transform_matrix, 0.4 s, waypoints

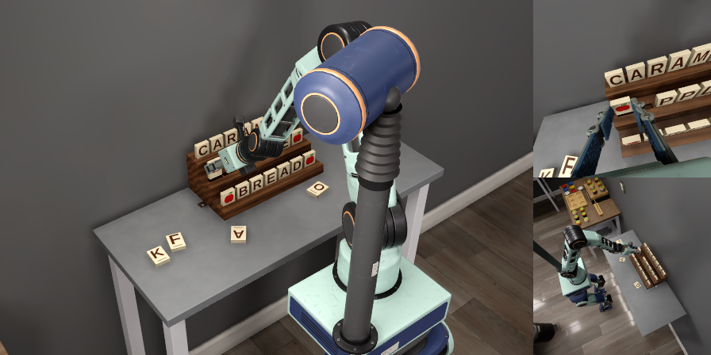R 579 27 133, 74 2 -67, 2 -100 -1, 39. Base. Camera -667 789 1245, 63 -47 -62, -59 -80 0
matrix: 0.674 0.020 0.739 0.579 0.010 -1.000 0.018 0.027 0.739 -0.005 -0.674 0.133; gripper: 0.039
base: 0.000 0.000 0.000

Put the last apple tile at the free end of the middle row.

matrix: 0.669 0.020 0.743 0.579 0.013 -1.000 0.016 0.027 0.743 -0.001 -0.669 0.131; gripper: 0.030
